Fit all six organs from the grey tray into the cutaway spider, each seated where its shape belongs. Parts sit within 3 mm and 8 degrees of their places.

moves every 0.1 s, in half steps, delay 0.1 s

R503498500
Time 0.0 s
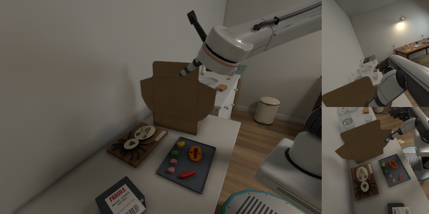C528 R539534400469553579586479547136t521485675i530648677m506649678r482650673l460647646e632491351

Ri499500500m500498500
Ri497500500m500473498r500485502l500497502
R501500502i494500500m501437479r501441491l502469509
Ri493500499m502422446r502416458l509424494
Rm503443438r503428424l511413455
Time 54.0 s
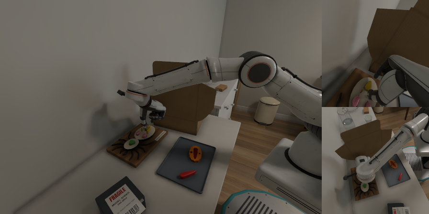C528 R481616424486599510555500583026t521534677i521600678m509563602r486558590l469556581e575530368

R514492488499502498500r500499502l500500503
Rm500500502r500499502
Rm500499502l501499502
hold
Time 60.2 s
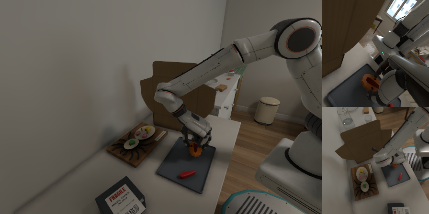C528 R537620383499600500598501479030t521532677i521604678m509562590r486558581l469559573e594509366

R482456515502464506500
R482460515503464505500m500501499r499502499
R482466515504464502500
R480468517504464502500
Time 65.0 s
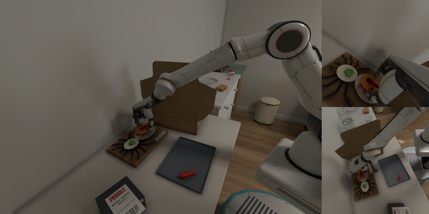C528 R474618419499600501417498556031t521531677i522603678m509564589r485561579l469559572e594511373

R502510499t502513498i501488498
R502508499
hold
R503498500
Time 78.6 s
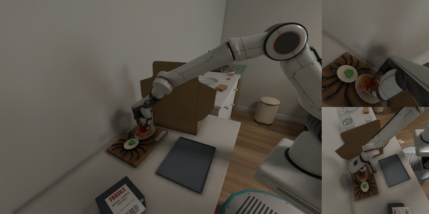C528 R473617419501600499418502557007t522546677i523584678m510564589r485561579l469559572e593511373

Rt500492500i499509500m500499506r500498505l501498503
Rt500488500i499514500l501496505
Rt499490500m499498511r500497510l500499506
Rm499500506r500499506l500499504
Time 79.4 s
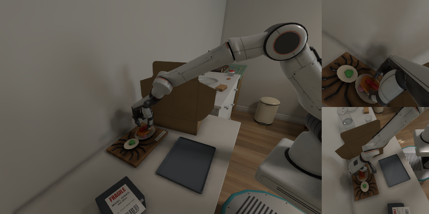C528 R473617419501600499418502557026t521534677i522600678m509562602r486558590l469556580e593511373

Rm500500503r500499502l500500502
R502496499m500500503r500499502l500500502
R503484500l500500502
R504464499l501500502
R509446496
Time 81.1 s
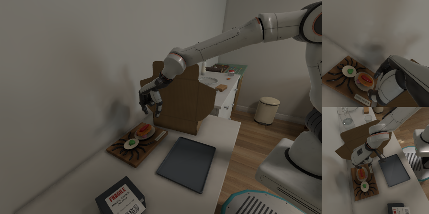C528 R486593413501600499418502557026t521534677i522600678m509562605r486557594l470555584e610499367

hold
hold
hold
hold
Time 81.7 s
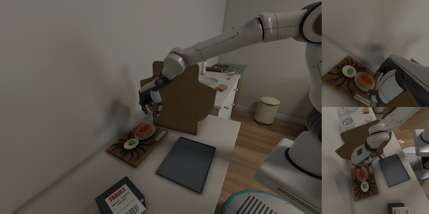C528 R486593413501600499418502557026t521534677i522600678m509562605r486557594l470555584e610499367

done
